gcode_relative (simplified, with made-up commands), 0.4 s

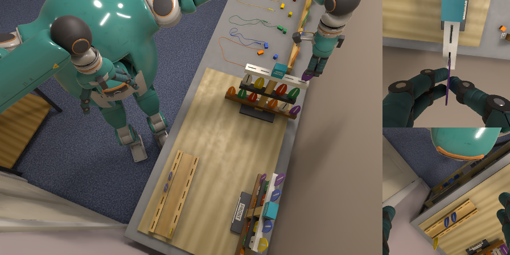R 263 -15 381, 0 0 -100, -19 98 0, 126, tips 0 -75 146, 12 74 147, -12 74 147. L 404 576 342, 16 7 -98, -73 68 -7, 0, tips 0 9 145, 12 -4 146, -12 -5 146. Base. Camera 664 57 985, -34 15 -93, 41 91 -1

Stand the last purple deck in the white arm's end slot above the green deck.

T2 G91 G1 X-0.3 Y-1.5 Z-7.3 A0.4 B-0.2 C1.8 S0.0
